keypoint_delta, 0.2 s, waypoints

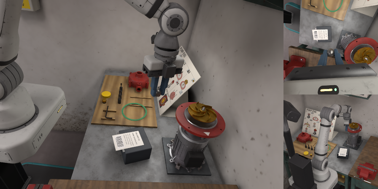R 87 314 465, -1 100 0, 93 0 38, 22. Base. Camera 637, 6 58 81, 99 -11 0

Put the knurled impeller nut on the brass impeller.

R550491484523501503477500496
